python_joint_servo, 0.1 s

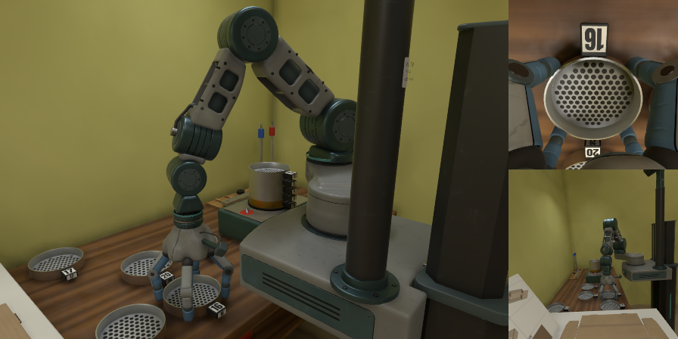R joints 50 -113 41 120 0 19 18, 315 167 24, 0 0 -100, 70 71 0, 117, tips 0 -68 158, 68 0 158, 0 68 158, -68 0 158. Torso joints 579. Base. Camera -235 576 478, 65 -72 -26, -74 -67 0
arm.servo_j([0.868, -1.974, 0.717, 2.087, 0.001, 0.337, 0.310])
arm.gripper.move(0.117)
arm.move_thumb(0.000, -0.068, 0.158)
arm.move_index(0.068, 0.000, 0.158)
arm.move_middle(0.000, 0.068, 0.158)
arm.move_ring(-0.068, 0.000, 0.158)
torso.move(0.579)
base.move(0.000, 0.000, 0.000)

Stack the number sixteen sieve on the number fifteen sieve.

arm.servo_j([0.873, -1.973, 0.623, 2.118, 0.000, 0.402, 0.304])
arm.gripper.move(0.102)
arm.move_thumb(0.000, -0.051, 0.157)
arm.move_index(0.043, 0.000, 0.157)
arm.move_middle(0.000, 0.040, 0.155)
arm.move_ring(-0.042, 0.000, 0.157)
